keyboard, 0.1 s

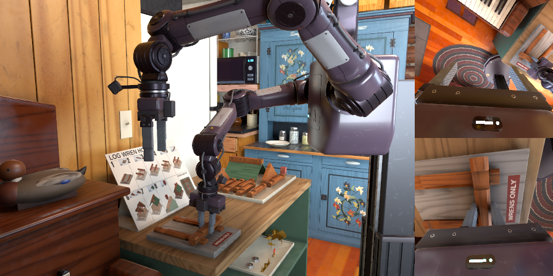R -6 454 1046, -4 99 9, 87 8 -49, 26. L -119 138 748, 0 100 0, 9 0 100, 110. Base. Camera 499, 0 14 99, 100 1 0

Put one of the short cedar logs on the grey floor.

R> d2 w1 x26
